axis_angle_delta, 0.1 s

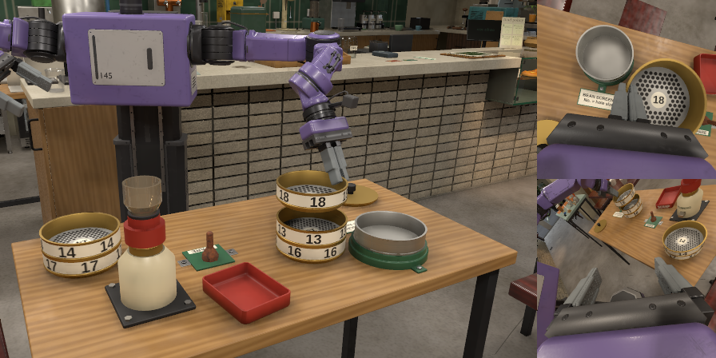R 488 -112 281, 2 85 -52, 92 -22 -33, 94. L 562 528 139, 47 28 -84, 51 -86 0, 6. Base. Camera 1564 365 491, -94 2 -34, 1 100 2

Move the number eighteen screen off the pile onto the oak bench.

right position: -0.1 0.0 0.1; rotation: -0.07 -0.99 -0.07 0.1
left position: -6.0 -0.2 1.2; rotation: -0.09 0.05 -1.00 3.6; gripper: 0.0
base: 0.0 0.0 0.0
